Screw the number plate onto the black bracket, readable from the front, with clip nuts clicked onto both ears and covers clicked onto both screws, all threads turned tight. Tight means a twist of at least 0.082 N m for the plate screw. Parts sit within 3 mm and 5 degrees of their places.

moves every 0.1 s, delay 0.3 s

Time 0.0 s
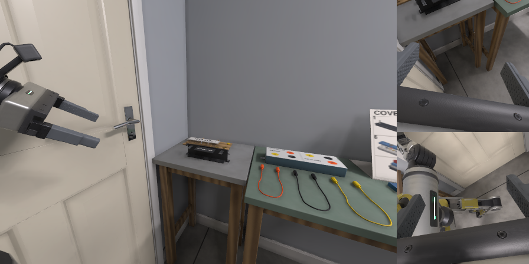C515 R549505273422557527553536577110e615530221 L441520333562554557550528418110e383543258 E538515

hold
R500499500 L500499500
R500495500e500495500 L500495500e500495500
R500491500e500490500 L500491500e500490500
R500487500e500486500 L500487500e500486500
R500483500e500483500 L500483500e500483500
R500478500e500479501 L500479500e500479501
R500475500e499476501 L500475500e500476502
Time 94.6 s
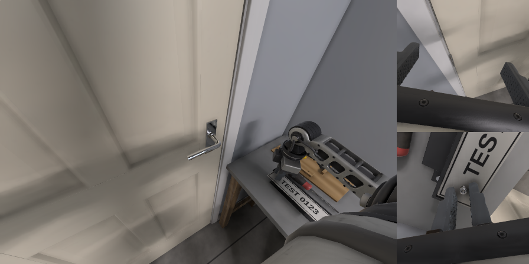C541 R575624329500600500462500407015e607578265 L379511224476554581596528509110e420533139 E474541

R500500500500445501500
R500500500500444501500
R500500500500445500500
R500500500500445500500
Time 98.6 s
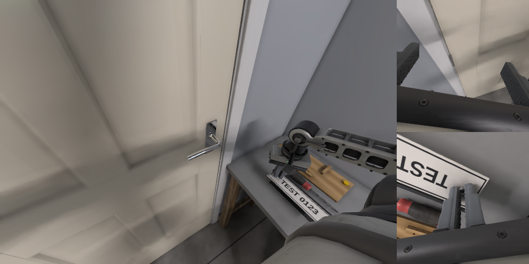C541 R575625329501600500416501554008e617556273 L379511224476554581596528509110e420534138 E474541

R497500500501556501500
R497500501501556501500e490524491
R497500501501556501500
R497500502501556500500
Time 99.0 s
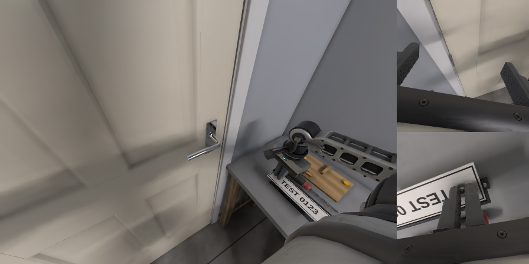C541 R575625329501600499483501598008e615563270 L379511224476554581596528509110e420534139 E474541

R497500502501556500500e485525493
R497500502502556501500
R497500503502556501500e489516495
R498500503502556500500e496505499
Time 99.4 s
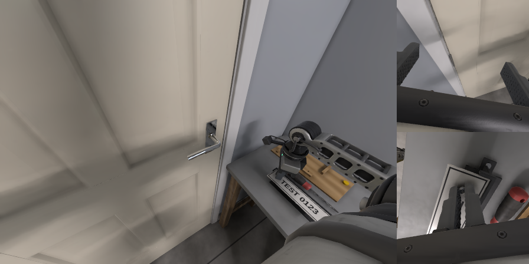C541 R575625329501600498561501579008e609573267 L379511224476554581596528509110e420534139 E474541

R498500503501556500500e498503500
R498500503502556500500e498503500
R499500503502556500500e499501500
R499500503501556500500e500500500
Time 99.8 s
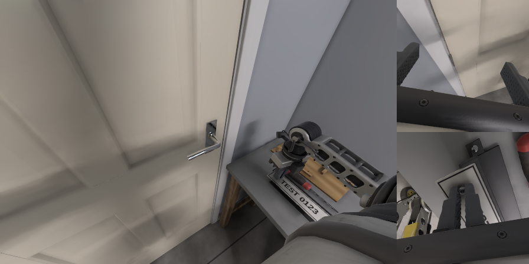C541 R575625329500600499600500509008e607577265 L379511224476554581596528509110e420534139 E474541

R500500503501556500500e499501500
R500500503501556500500e498502500
R500500503501556499500e500500500
R500500503501556499500e502497501
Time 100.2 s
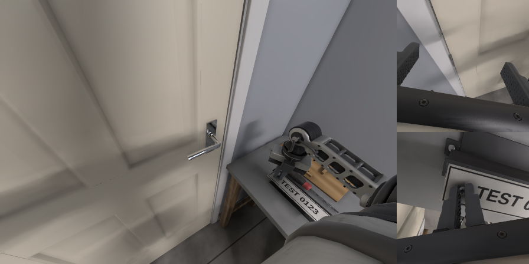C541 R575625329500600499574499433008e606578265 L379511224476554581596528509110e420534139 E474541

R501500502501556499500e502497501
R501500502501553500510e499502499
R501500501501534500507
hold
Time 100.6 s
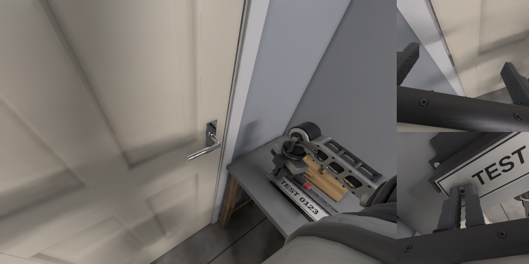C541 R574625329500600499500499400008e607577265 L379511224476554581596528509110e421534139 E474541

hold
R500500501500496500500
R500500501500477500500
R500500500500456500500
